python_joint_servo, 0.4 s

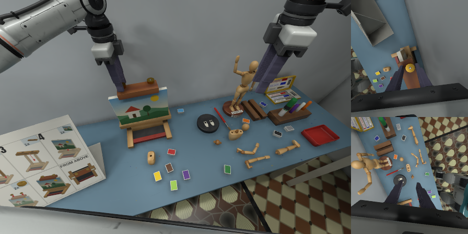R joints 102 37 -85 81 98 -104 142, 521 -223 349, 0 0 -100, -99 12 0, 47. L joints 89 37 -77 72 86 -102 136, 562 261 280, 0 0 -100, 98 19 0, 41. Torso joints 392. Base. Camera 146 7 615, 63 6 -78, 9 -100 0
right.servo_j([1.785, 0.651, -1.480, 1.409, 1.708, -1.819, 2.478])
right.gripper.move(0.047)
left.servo_j([1.561, 0.646, -1.342, 1.261, 1.495, -1.781, 2.365])
left.gripper.move(0.041)
torso.move(0.392)
base.move(0.000, 0.000, 0.000)

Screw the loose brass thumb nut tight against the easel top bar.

left.servo_j([1.559, 0.647, -1.340, 1.259, 1.496, -1.782, 2.375])
left.gripper.move(0.001)
